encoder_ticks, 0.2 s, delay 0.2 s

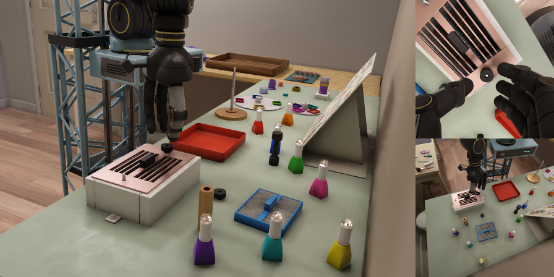R joints 5 25 -39 129 28 35 148, 442 -305 130, 0 0 -100, -83 55 -1, 35, tips 0 -30 175, 30 28 178, 0 28 178, -30 28 178. Torso joints 484. Camera 921 -913 407, -49 79 -36, 84 54 6
2102,2330,1601,3513,2367,2441,3737,35,0,-30,175,30,28,178,0,28,178,-30,28,178,484

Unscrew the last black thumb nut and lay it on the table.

2029,2419,1498,3526,2557,2448,3890,35,0,-31,176,30,28,178,0,28,178,-30,28,178,483
